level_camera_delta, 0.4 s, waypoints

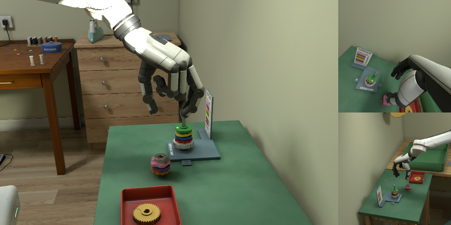R 0 292 731, 3 100 0, 98 -3 -21, 57, tips 21 27 177, 34 105 178, 9 106 178, -14 57 94, -30 55 85. Base. Camera 454, 0 39 92, 100 1 0

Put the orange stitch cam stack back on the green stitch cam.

R476556457499500500501t500501500i500500500m500499500r500499499l500501499 B500500500
